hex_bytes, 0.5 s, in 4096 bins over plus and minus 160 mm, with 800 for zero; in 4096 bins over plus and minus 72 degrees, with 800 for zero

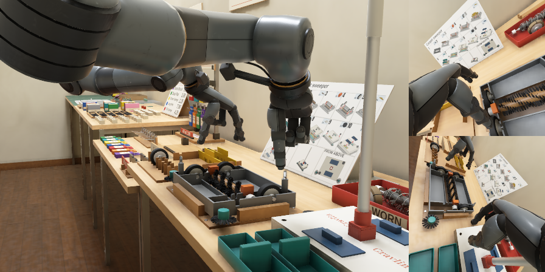R 139 156 720, 0 100 0, 35 0 94, 16, tips 17 24 123, 25 68 125, 6 44 75, -13 40 66. L 42 175 1049, 0 100 0, -85 0 -53, 96, tips 16 12 122, 29 -104 124, 6 -103 125, -13 -40 66. Base. Camera 1130, 0 16 99, 100 0 0

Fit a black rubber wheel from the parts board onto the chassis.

800800800800800800D598008008008008008008008008008008008005D184B8017FF7FB9BD3BE80573C8157ED8C780B8008F37FF800800800800800800
